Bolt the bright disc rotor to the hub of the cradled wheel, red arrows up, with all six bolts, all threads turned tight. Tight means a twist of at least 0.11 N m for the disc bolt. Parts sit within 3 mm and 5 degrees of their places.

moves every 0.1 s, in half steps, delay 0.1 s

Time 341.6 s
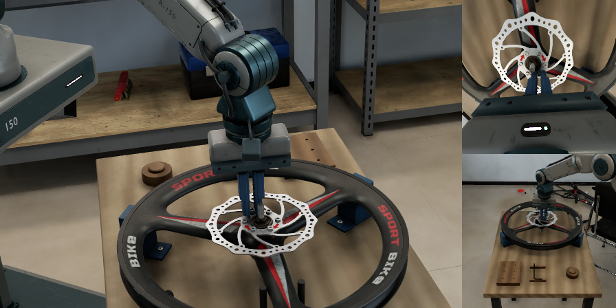C530 R503666486501600500400501495006e441571536

R500500500500396500500
R499500499500386500500
R499500501500386500500e477504472
R500498500500402500497
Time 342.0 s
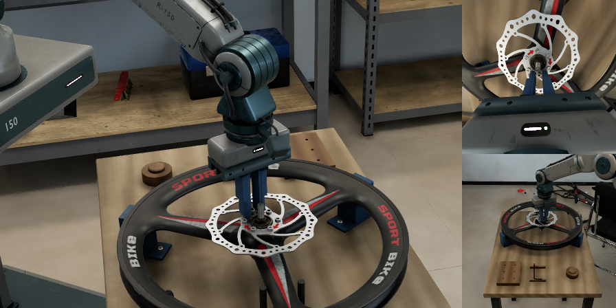C530 R503666486500600500420500440012e438571532

R500498500500478500500
R500500500500562500491
R501500501500604500500
R500500500500614500500
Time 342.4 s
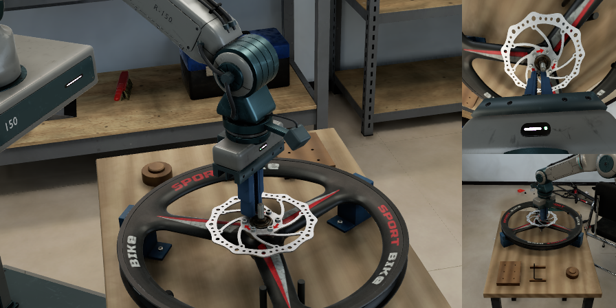C530 R503666486500600500433500426007e437571531

R500500500500614500500
R500500500500598500497
R500500500499522501500
R499500501499438501506
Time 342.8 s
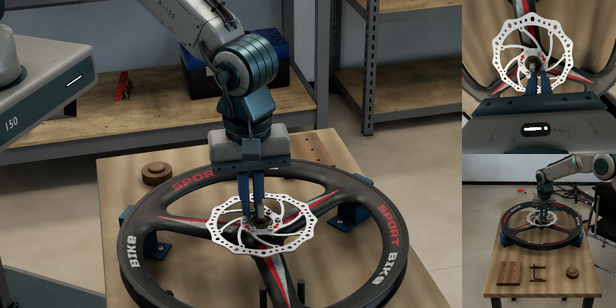C530 R503666486501600500400501495007e441571535

R499500501500396500500
R499500499500388500500
R500500500500386500500
R500500500500400500496
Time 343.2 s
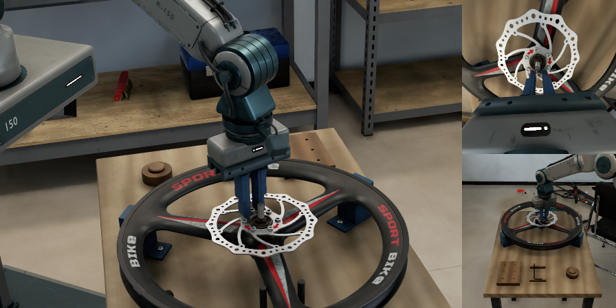C530 R503666486500600500420500440013e438571532

R500498500500478500500
R500500500500562500489
R501500501500604500500
R501500499500614500500e515500516
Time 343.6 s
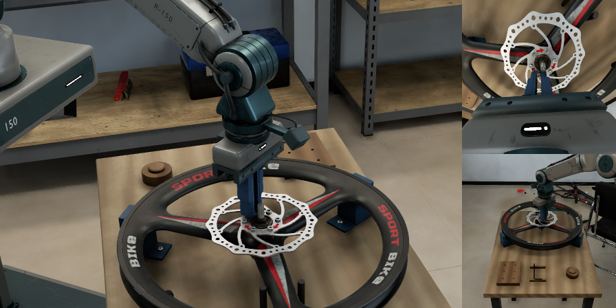C530 R503666486500600500433500426007e437571532

R501500499500614500500
R500498500500598500509
R499498499500522500500
R499498499500440500510
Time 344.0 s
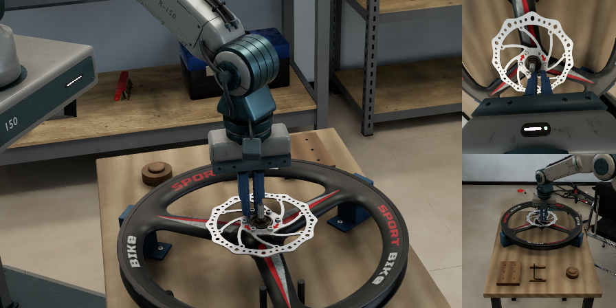C530 R503666486500600500400500495007e441571535

R499498499500396500505
R500502500500386500500
R501502501500386500500
R500500500500402500497
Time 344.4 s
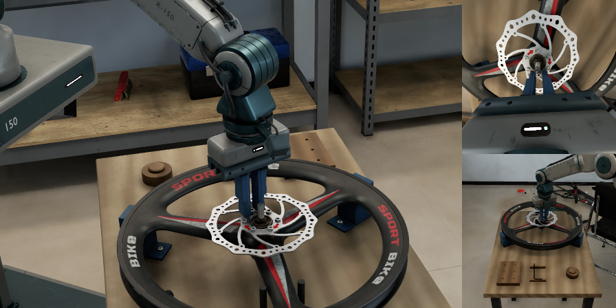C530 R503666486500600500420500440012e438571532

R500498500500478500500
R500500500500562500491
R500500500500604500500
R500500500500612500500
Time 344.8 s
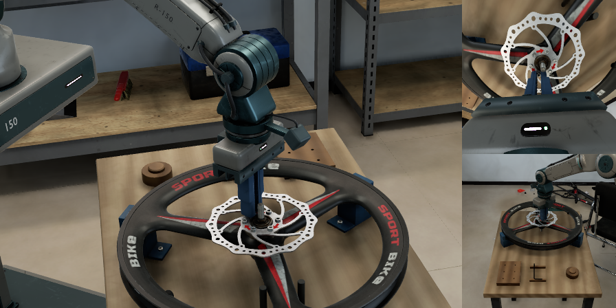C530 R503666486500600500433500426007e437571531

R500500500500614500500
R500500500500600500497
R500500500500522500500
R499500501500438500505
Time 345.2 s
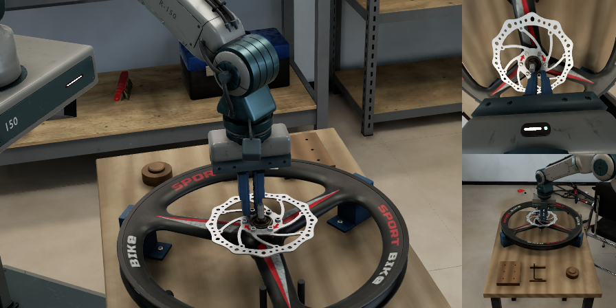C530 R503666486500600500400500495007e441571536

R499500501500396500500e479502473
R500498500500386500500
R499500499500386500500
R500500500500394500500
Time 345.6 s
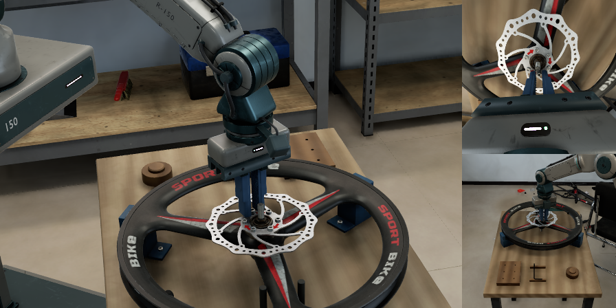C530 R503666486500600500420500440012e438571532

R500500500500432500500
hold
hold
R500500500500500500500
